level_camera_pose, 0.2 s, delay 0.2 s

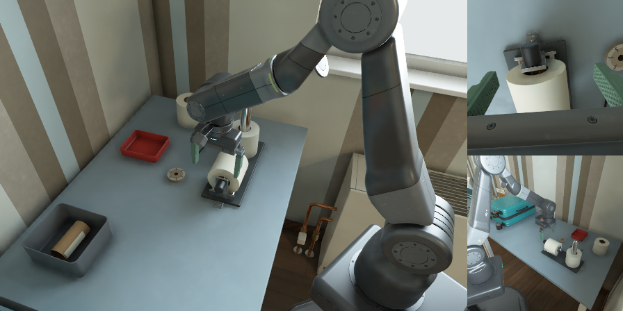R -25 635 659, -5 100 -3, -92 -3 38, 110. Camera 1530, 2 67 74, 100 -4 0
R494659415495600497408497538110

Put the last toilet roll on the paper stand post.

R487653435480597489420490559110
